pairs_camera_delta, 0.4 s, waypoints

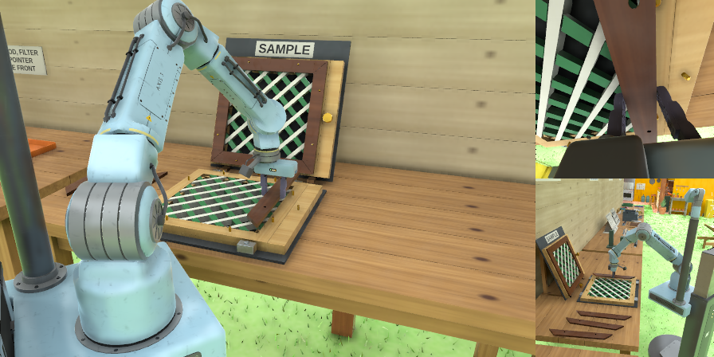R -3 33 1131, 0 93 37, 94 12 -31, 39. Base. Camera 524, 0 -93 -37

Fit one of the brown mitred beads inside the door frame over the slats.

position x=+19 y=+7 z=-8 rotation rx=+0.0 ry=+0.1 rz=-0.1 grip=-39 | base forward=+0 left=+0 turn_left=+0.0
